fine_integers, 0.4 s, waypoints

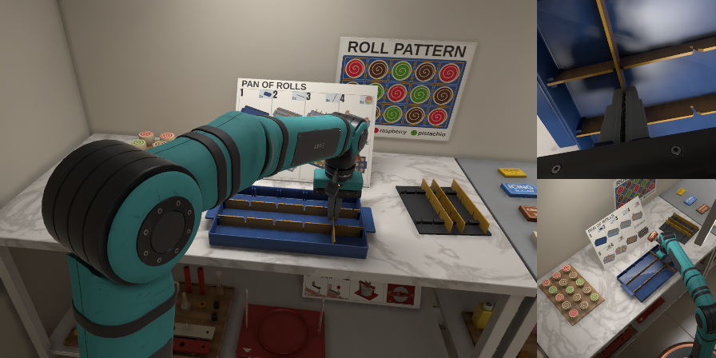R 612 -330 39, 4 -1 -100, 5 100 0, 2. Base. Camera -149 -205 599, 85 4 -52, 6 -100 2
61239,-33033,3948,752,31038,-64,182,0,0,0

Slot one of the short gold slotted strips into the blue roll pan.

61244,-33058,3276,758,30945,-85,1729,2,-12,0
